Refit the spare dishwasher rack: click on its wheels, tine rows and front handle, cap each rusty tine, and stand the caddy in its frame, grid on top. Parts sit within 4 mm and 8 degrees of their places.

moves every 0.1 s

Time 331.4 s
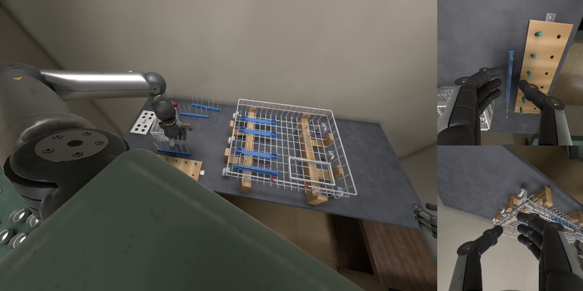C558 R653617266486577563409516461025t500478645i523520647m500521646r477520647e623553157 L447652352499600500484500401029t500524644i523477646m500477646r477477646e385554325

L479529504500500499500
L484544503t500500501i500501500m500501500r500501500
R499499500 L491548502t500496500i500504500m500504500r500504500
L497543501t500497500i500502500m500502500r500501500
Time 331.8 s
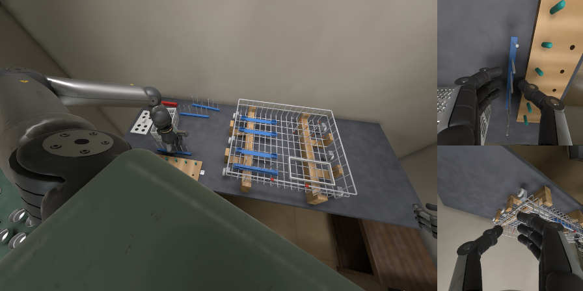C558 R653616266486577563409516461025t500478645i523520647m500521646r477520647e624553157 L440668354500600500484500401028t500524645i523478646m500478646r477478646e386556325

L499532499t500499500i500501500m500501500
L500519498t500497500i500503500m500503500r500503500
L499508499t500496500i500505500m500505500r500504500
hold
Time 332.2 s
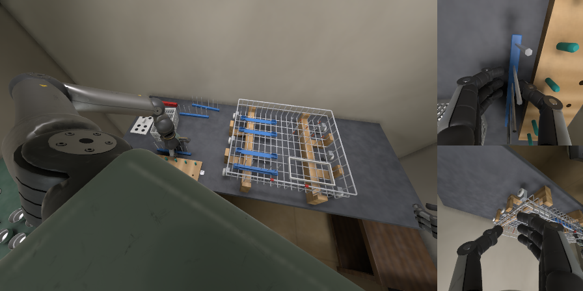C558 R653616266486577563409516461025t500478645i523520647m500521646r477520647e623553157 L440679354500600500484500401022t500521645i523481646m500481646r477481646e388560327

Lt500495500i500505500m500505500r500504500
L500500499t500495500i500505500m500505500r500504500
Li500505500m500505500r500504500
Lt500495500i500505500m500505500r500504500
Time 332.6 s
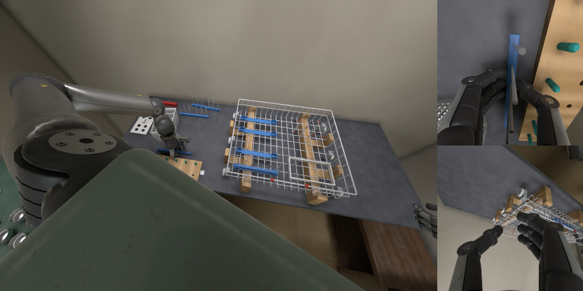C558 R653616266486577563409516461025t500478645i523520647m500521646r477520647e623553157 L440679354500600500484500401012t500516645i523487647m500487647r477485646e388561327

Lt500501500i500499500m500501500r500504500
Li500499500r500505500
Lt500497499i500502499m500502499r500501500
Lt500491497i500506498m500505498r500502499
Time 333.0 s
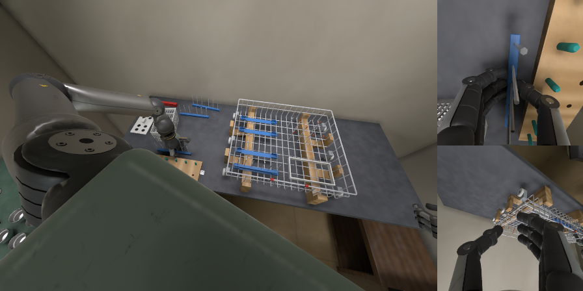C558 R653616266486577563409516461025t500478645i523520647m500521646r477520647e624553157 L440679354500600500484500401012t500517645i523487647m500487647r477488647e388560327

Lt500486495i500508498m500507498r500503498
Lt500485494i500508497m500507497r500505497
hold
Lm500507497
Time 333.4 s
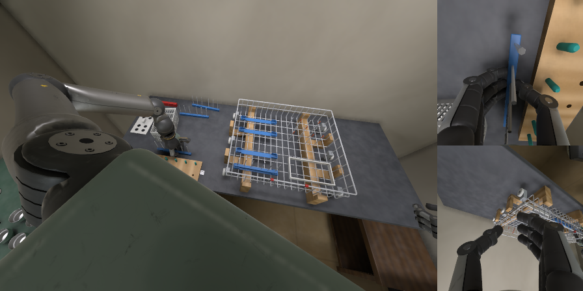C558 R653616266486577563409516461025t500478645i523520647m500521646r477520647e623553157 L440679354500600500484500401009t500515645i523488647m500488646r477487646e388561327

Lt500487495r500506498
hold
L499498500
L499496500
L500492499
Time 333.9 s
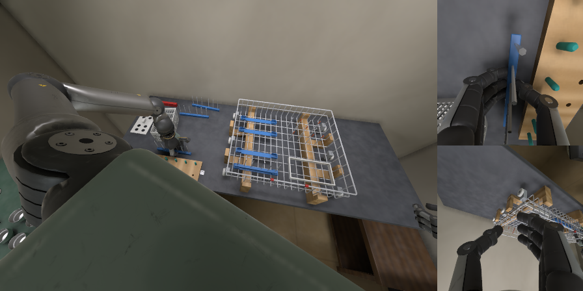C558 R653616266486577563409516461025t500478645i523520647m500521646r477520647e624553157 L440678354500600500484500401009t500515645i523488647m500488646r477487646e388560327

L501482495
L502470491
L504455490
L510445492500503500500
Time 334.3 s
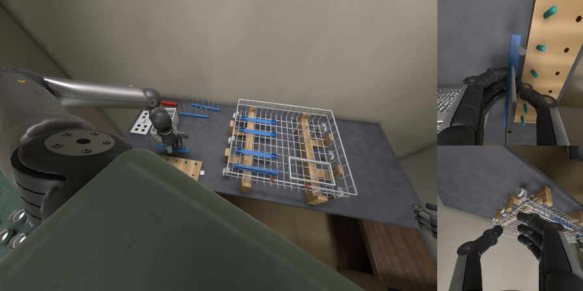C558 R653616266486577563409516461025t500478645i523520647m500521646r477520647e624553157 L442662351500600501483501401009t500515645i523488647m500488646r477487646e384555324

L523447493500519500500
L534455495500535500500
L533469497500534501500
L527478498500527501500e519505521
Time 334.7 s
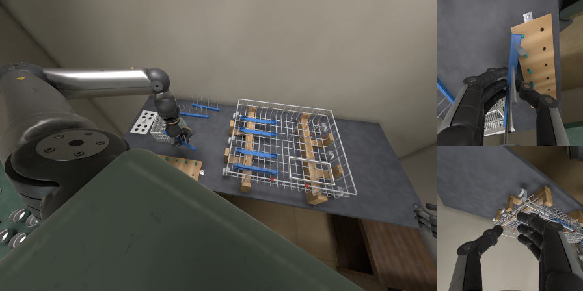C558 R653616266486577563409516461025t500478645i523520647m500521646r477520647e623553157 L455645349500600501443501418009t500515645i523488647m500488646r477487646e387555328

L523483497499522500500e517501518
L521484497500521500500e518496518
L529484495500527500500e527490525
L542482496500536500500e538484532
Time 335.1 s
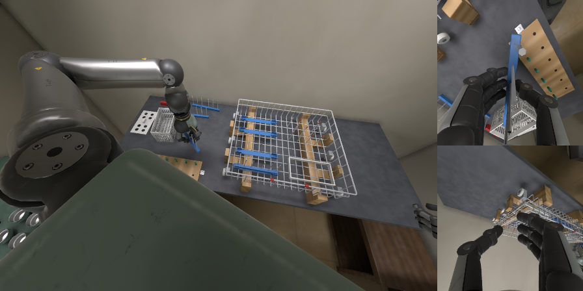C558 R653616266486577563409516461025t500478645i523520647m500521646r477520647e624553157 L468638348500600500416500446009t500515645i523488647m500488646r477487646e397553336

Re501499500 L551483495500542500500e550476535
L557486495500545500500e558466534
Re502501502 L559489495500546500500e567458528
L559493494500546500500e569460521
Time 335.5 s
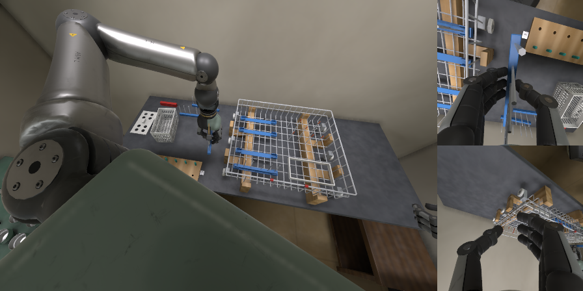C558 R653617266486577563409516461025t500478645i523520647m500521646r477520647e623552157 L493633346499600500401499512009t500515645i523488647m500488646r477487646e421538350

L557496494500546500500e567476514
L558497494500547499500e564487509
L560500494500548499500e563492505
L560503494500547499500e563495500
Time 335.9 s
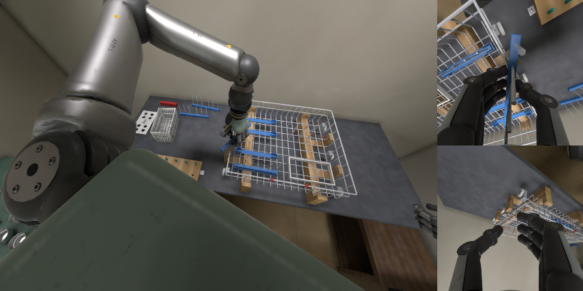C558 R653616266486577563409516461025t500478645i523520647m500521646r477520647e623553157 L520633344499600500433499574009t500515645i523488647m500488646r477487646e451530354

L558507494500547499500e562499495
L555514495500547499500e559506492
L545524495500545499500e550516492
L523535497500541499500e531518495
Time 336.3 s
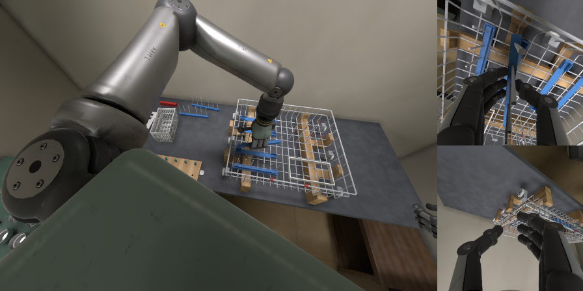C558 R652617266486576563409516461025t500478645i523520647m500521646r477520647e622553157 L541641342499600500495500600009t500515645i523488647m500488646r477487646e475533352

L505537500500531499500
L498528501500516499500
L497516500
L498506499
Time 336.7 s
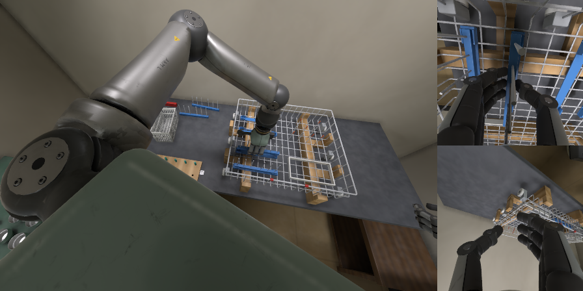C558 R652616266486577563409516461025t500478645i523520647m500521646r477520647e623553156 L542652342499600500517501599009t500515645i523488647m500488646r477487646e481539351

L498501499501500499500
hold
hold
hold
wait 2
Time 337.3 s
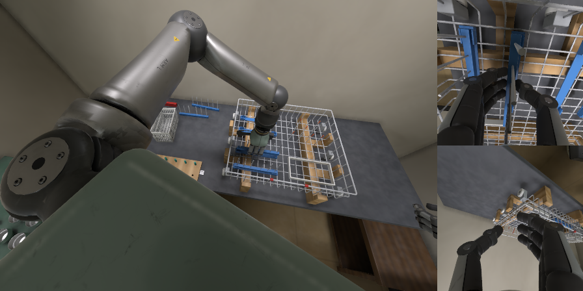C558 R652616266486576563409516461025t500478645i523520647m500521646r477520647e623553157 L542652342500600500517500599009t500515645i523488647m500488646r477487646e480539351

L498498500
hold
hold
hold
L498503501499500500500
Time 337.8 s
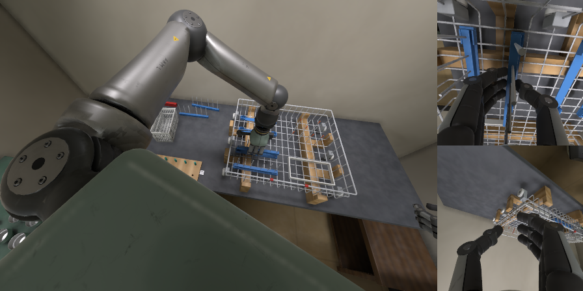C558 R652616266486576563409516461025t500478645i523520647m500521646r477520647e623553157 L542652342500600500517500599009t500515645i523488647m500488646r477487646e480539351

L498506503
L499507504499500500500
L499506503498500500500
L499503501
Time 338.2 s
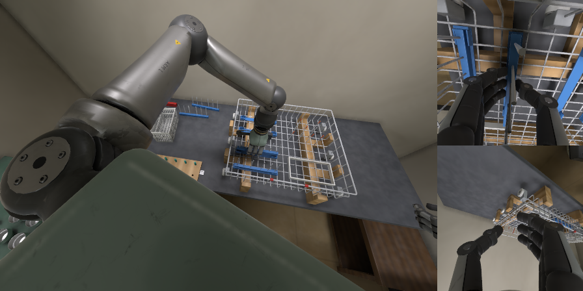C558 R652616266486576563409516461025t500478645i523520647m500521646r477520647e623553157 L542655343499600498517502598009t500515645i523488647m500488646r477487646e480541351

hold
hold
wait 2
L498501500501501501500
L498503499502501502500
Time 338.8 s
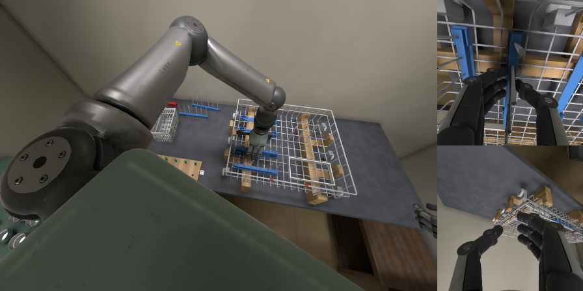C558 R652616266486576563409516461025t500478645i523520647m500521646r477520647e623553157 L542656343499600498518502598009t500515645i523488647m500488646r477487646e481542351

L498505499501501502500
L498506499501500502500
L498506500
L499505500
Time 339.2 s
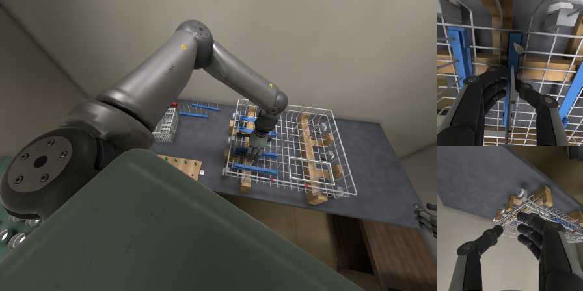C558 R652616266486576563409516461025t500478645i523520647m500521646r477520647e622553157 L541658343496600500518501598009t500515645i523488647m500488646r477487646e483543350

L501504499
L502502499
L501502499499500498500
L499503500499500496500
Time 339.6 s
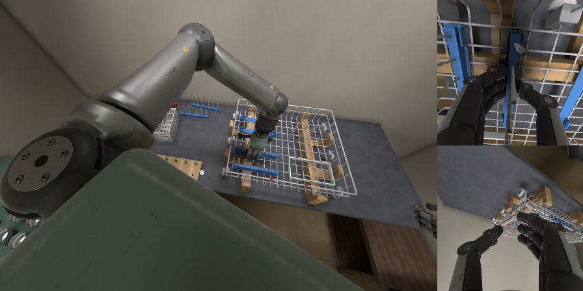C558 R653616266486576563409516461025t500478645i523520647m500521646r477520647e623553157 L542660343496600499518501598009t500515645i523488646m500488646r477487646e484545350

hold
L499499499
hold
hold
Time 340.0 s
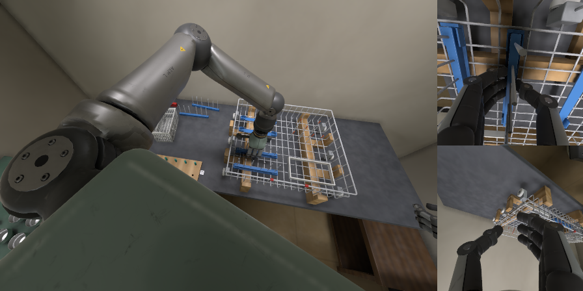C558 R653616266486576563409516461025t500478645i523520647m500521646r477520647e623553157 L542660343499600499518501598009t500515645i523488646m500488646r477487646e482545351

L499502500t500479490i500513495m500512496r500512495
L498505500t500467480i500520491m500519492r500519491
L498507500t500464476i500522489m500522490r500521489
L498509500r500521490
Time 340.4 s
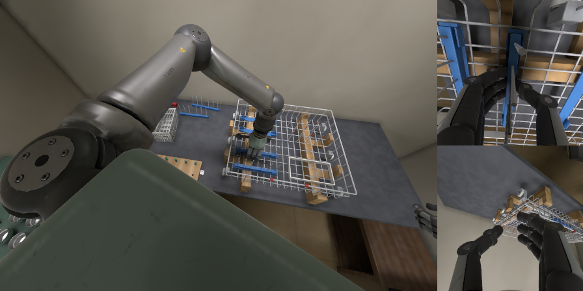C558 R653616266486576563409516461025t500478645i523520647m500521646r477520647e623553157 L542661344499600499518501598008t500514644i523489646m500488646r477488646e482545351

L498510500
L498512500t500464476i500521490r500520491
hold
hold
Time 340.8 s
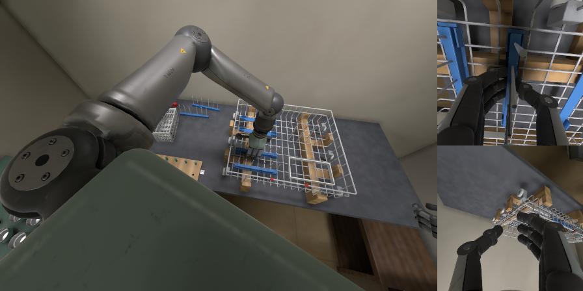C558 R653616266486576563409516461025t500478645i523520647m500521646r477520647e623553158 L543661344499600499518501598007t500513644i523489646m500489646r477488646e483546352

L498507499
L498502499t500472483i500516493m500516493r500515493
L498501499t500490496i500506498m500506498r500505498
Lt500501500i500501500m500500499r500500501
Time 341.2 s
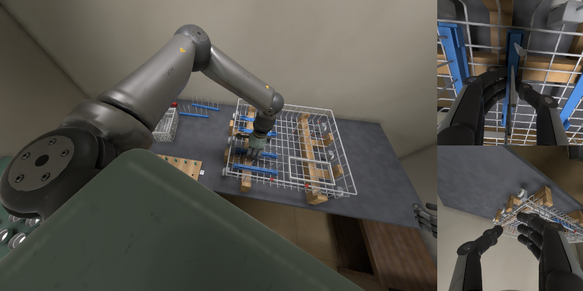C558 R653616266486577563409515461025t500478645i523520647m500521646r477520647e623553157 L542661343499600499518501598008t500514644i523488646m500488646r477488646e482545351

Li500499500m500499500r500499500
hold
Lt500500499m500499500r500499499
Lt500502500i500497500m500497500r500497500
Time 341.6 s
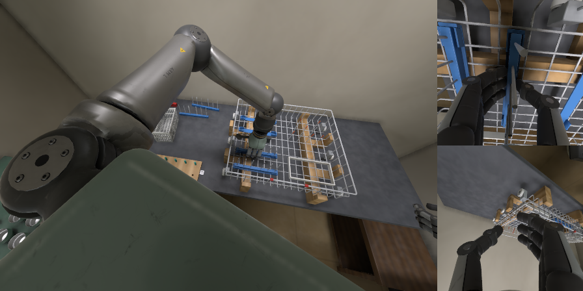C558 R653616266486576563409516461025t500478645i523520647m500521646r477520647e623553157 L542661343499600499518501598012t500516644i523487646m500487646r477486646e482546351

Lt500506500i500493500m500493500r500493500
Lt500507500i500491500
Li500494500
L499499500
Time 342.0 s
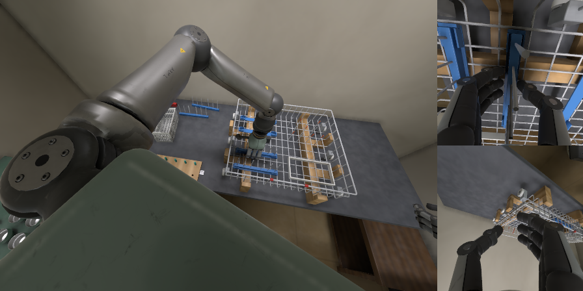C558 R652616266486576563409516461025t500478645i523520647m500521646r477520647e623553157 L542661343499600499518501598024t500522644i523480646m500481646r477480646e482546351

L499495500t500501501r500500501
L499489500r500500501
L498479500
L497468500t500499500e495479500
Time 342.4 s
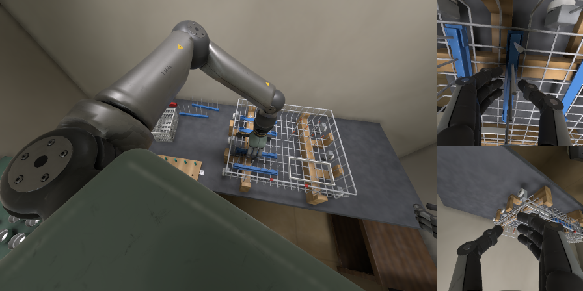C558 R652616266486576563409516461025t500478645i523520647m500521646r477520647e622553157 L542656343499600499518501598026t500523645i523479646m500480646r477479647e481543351

L492453502e488467500
L483445506
L466455515
L449472523
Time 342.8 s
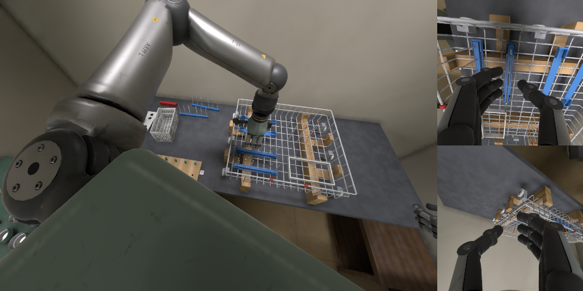C558 R652616266486576563409516461025t500478645i523520647m500521646r477520647e622553157 L534636347499600499518501598025t500523645i523479646m500480646r477480647e469529353

L441489528
L440502528500499500500e448499502
L446514525e456507501
L456522521e462521502
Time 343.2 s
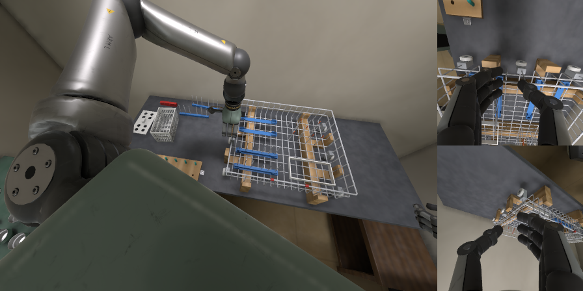C558 R653616266486576563409516461025t500478645i523520647m500521646r477520647e623553156 L510636358500600499517501599025t500523645i523479646m500480646r477480647e446528353

L467522516e472523502
L477517510e483513500
L488509505
L496502501
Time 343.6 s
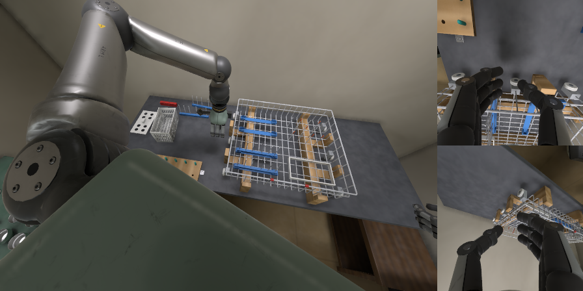C558 R653616266486577563409516461025t500478645i523520647m500521646r477520647e623553156 L499644363499600499517501599025t500523645i523479646m500480646r477480647e437535354

hold
hold
hold
hold
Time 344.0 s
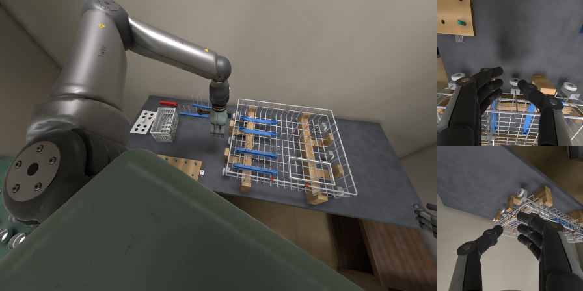C558 R653616266486576563409516461025t500478645i523520647m500521646r477520647e623553157 L499643364499600499517501599025t500523645i523479646m500480646r477480647e436535354

B503502500
B512509500
B524519499
B534527499
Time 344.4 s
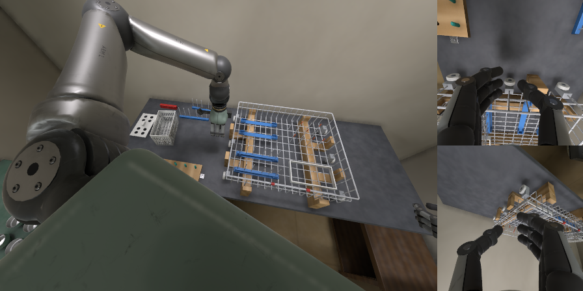C558 R653616267486576563409516461025t500478645i523520647m500521646r477520647e623553158 L499643365499600500517500599025t500523645i523479646m500480646r477480647e436535355

R497500508499500500500 B541532500
R498499504 B545535500
L499500500 B543534499
B537529499
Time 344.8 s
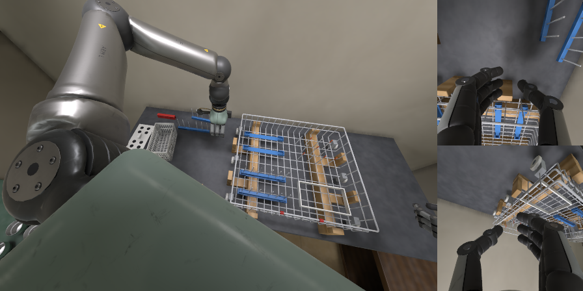C558 R653616265486577562409515461025t500478645i523520647m500521646r477520647e624552152 L499644363499600499517501599025t500523645i523479646m500480646r477480647e437535349

B529523500
B517514500
B506505500
hold
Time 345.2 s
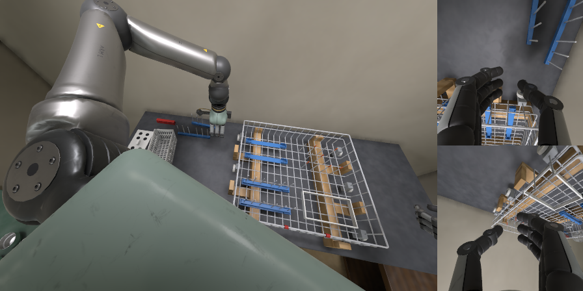C558 R652616265486577563409515461025t500478645i523520647m500521646r477520647e623553154 L499644362499600499517501599025t500523645i523479646m500480646r477480647e436534352

hold
hold
hold
hold
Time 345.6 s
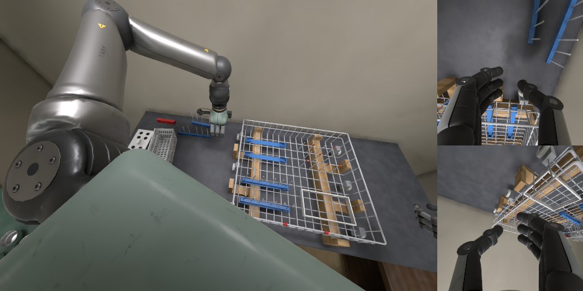C558 R653616266486576563409515461025t500478645i523520647m500521646r477520647e623553157 L499643364499600499517501599025t500523645i523479646m500480646r477480647e436535354

hold
hold
hold
hold
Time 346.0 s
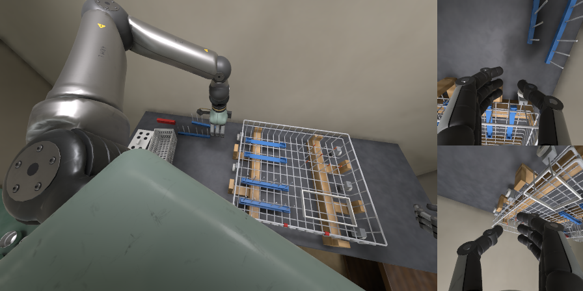C558 R653616266486576563409515461025t500478645i523520647m500521646r477520647e623553157 L499643363499600499517501599025t500523645i523479646m500480646r477480647e436535354

L486501506t500502500i500498501m500497501r500497500
L472502513e476508496
L457503520i500498500m500498500r500498500e462512492
L447504525500499499500m500499500
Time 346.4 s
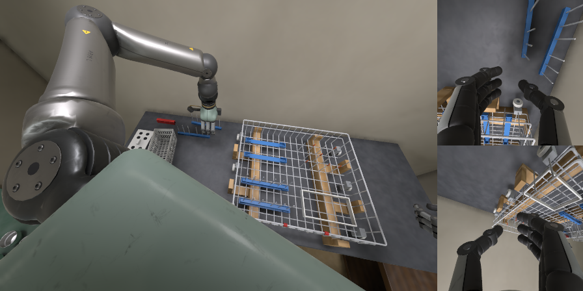C558 R653616266486577563409515461025t500478645i523520647m500521646r477520647e623553157 L485645370499600499517501599029t500524645i523477647m500477647r477477647e426537352

L443505527
L444506526501499500500e463512485
L450507523e469513486
L458508520e480509490
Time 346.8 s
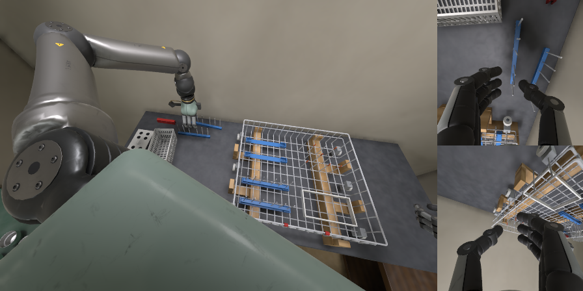C558 R653616266486577563409515461025t500478645i523520647m500521646r477520647e623553157 L463647381499600500516501599030t500524645i523477646m500477647r477477647e410542345

L471508514e488505494
L484508507501500500500e497503498
L493505502
hold
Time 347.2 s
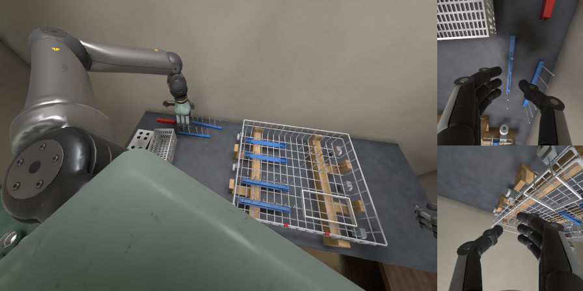C558 R653616266486577563409515461025t500478645i523520647m500521646r477520647e623553157 L456651384499600500516500599030t500524645i523477646m500477647r477477647e406544343

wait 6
L500499499
hold
hold
hold
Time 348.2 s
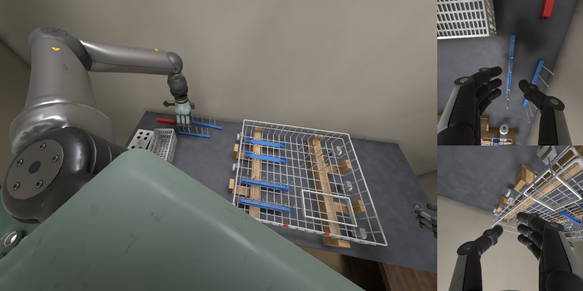C558 R653616266486577563409515461025t500478645i523520647m500521646r477520647e623553157 L457650384499600500516500599030t500524645i523477646m500477647r477477647e406544343

L506508498
L512519496e513512508
L511534496
L506545498t500498500i500501500m500502500r500502500
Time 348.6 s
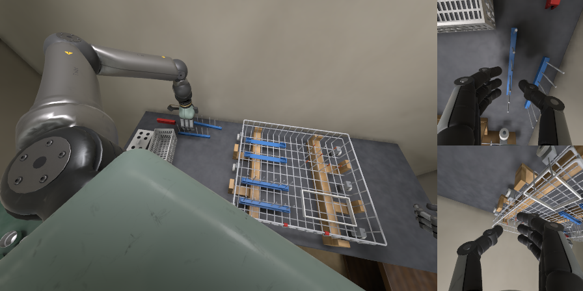C558 R653616266486577563409515461025t500478645i523520647m500521646r477520647e623553157 L461659383499600500516500599030t500524645i523477646m500477647r477477647e410548346

L501547499t500496500i500504500m500504500r500504500
L499541499t500496499i500501500m500502499r500502499
L499530499t500499500m500501500r500502500
L499517499t500497500i500503500m500503500r500504500
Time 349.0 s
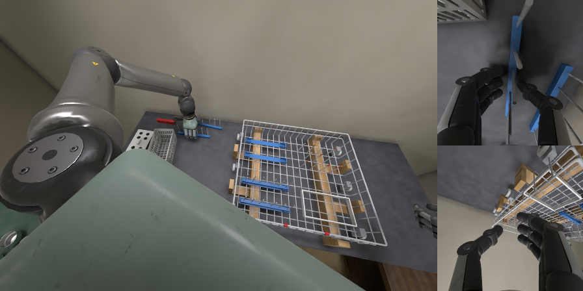C558 R653616266486577563409515461025t500478645i523520647m500521646r477520647e623553156 L461677383499600500516500599024t500521645i523479646m500480646r477480646e417556348

L500507499t500496500i500505500m500504500r500505500
Lt500495500m500505500r500505500
L499501499t500495500i500505500m500505500r500505500
Lt500495500i500505500m500504500r500505500
